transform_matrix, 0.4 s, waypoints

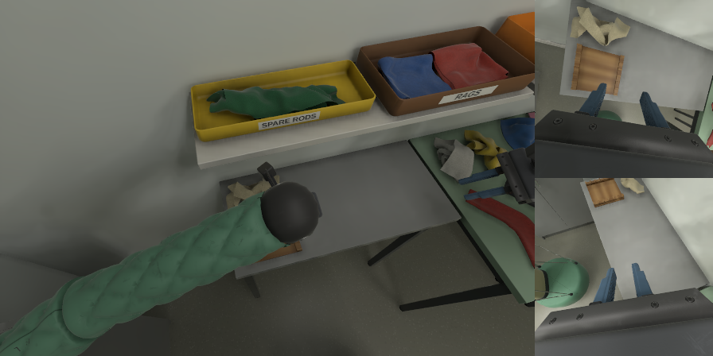R 608 -317 201, 23 64 -73, 97 -17 16, 29. L 636 124 223, 38 -16 -91, 0 -98 18, 60. Base. Camera 417 211 748, 52 -9 -85, -21 -98 -3
right matrix: 0.023 0.973 0.231 0.608 0.746 -0.170 0.644 -0.317 0.666 0.158 -0.729 0.201; gripper: 0.029
left matrix: 0.927 -0.002 0.375 0.636 0.064 -0.984 -0.165 0.124 0.370 0.177 -0.912 0.223; gripper: 0.060
base: 0.000 0.000 0.000

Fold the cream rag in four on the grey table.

right matrix: 0.023 0.973 0.231 0.608 0.746 -0.170 0.644 -0.317 0.666 0.158 -0.730 0.149
left matrix: 0.927 -0.002 0.375 0.636 0.064 -0.984 -0.164 0.124 0.370 0.176 -0.912 0.170
